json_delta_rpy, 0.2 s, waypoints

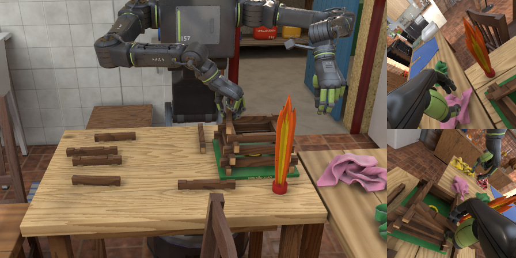R 479 75 179, -2 0 -100, 11 99 0, 13, tips 15 32 124, 23 60 125, 6 60 125, -10 42 56, -22 41 51. L 535 338 221, -1 0 -100, -100 -2 1, 30, tips 15 -24 124, 24 -69 125, 6 -70 125, -10 -40 66, -22 -40 59. Base. Camera 1632 -93 733, -89 4 -46, 5 100 -1

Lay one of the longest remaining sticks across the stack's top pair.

{"right": {"position": {"x": -21.7, "y": 21.0, "z": -10.0}, "rotation": {"roll": -0.1, "pitch": 0.0, "yaw": 5.1}, "grip": 0.01, "thumb": {"thumb_x": 1.6, "thumb_y": 14.8, "thumb_z": -4.9}, "index": {"index_x": -0.5, "index_y": -6.9, "index_z": -2.4}, "middle": {"middle_x": -0.3, "middle_y": -6.8, "middle_z": -3.2}, "ring": {"ring_x": -0.5, "ring_y": -0.5, "ring_z": 0.6}, "little": {"little_x": 0.7, "little_y": -0.8, "little_z": 0.6}}, "left": {"position": {"x": 0.1, "y": -0.2, "z": 0.2}, "grip": 0.31, "thumb": {"thumb_x": 0.1, "thumb_y": -0.7, "thumb_z": -0.1}, "index": {"index_x": 0.0, "index_y": -0.1, "index_z": 0.0}, "middle": {"middle_x": 0.0, "middle_y": -0.1, "middle_z": 0.0}, "ring": {"ring_x": -0.2, "ring_y": -0.2, "ring_z": -0.6}, "little": {"little_x": 0.7, "little_y": -0.1, "little_z": -0.5}}, "base": {"forward": 0.1, "left": 0.1, "turn_left": 0.0}}
